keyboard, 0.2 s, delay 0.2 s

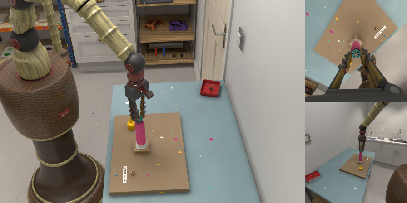R -99 1037 1122, -1 100 0, -72 -1 -70, 28. Base. Camera 1275, -2 65 76, 100 4 0

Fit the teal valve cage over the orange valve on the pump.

> f1 x3
